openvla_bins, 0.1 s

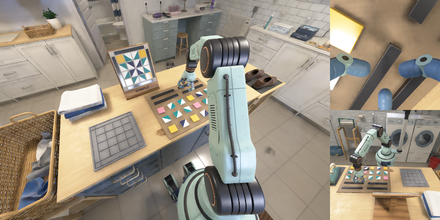R 159 -162 817, 0 61 79, -47 -70 54, 37, tips 0 -27 133, 22 13 132, -22 13 133. Base. Camera 601, 0 -61 -79

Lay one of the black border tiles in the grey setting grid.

128 128 128 128 128 128 66 128 128 128 128 128 128 128 128 128 128 128 128
